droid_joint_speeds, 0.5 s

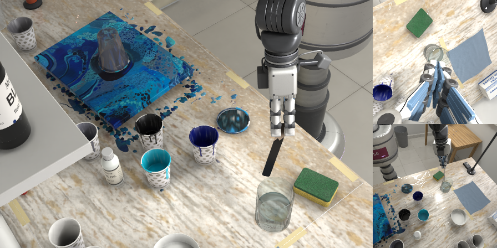R joints -33 44 81 12 42 64, 530 366 276, 11 25 -96, 63 73 26, 1. Torso joints 276. Camera 1056 825 1133, -34 -54 -77, -80 60 -6

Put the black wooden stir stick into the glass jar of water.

[-0.11, 0.06, -0.12, -0.09, 0.05, 0.12, 1.00, 0.000]
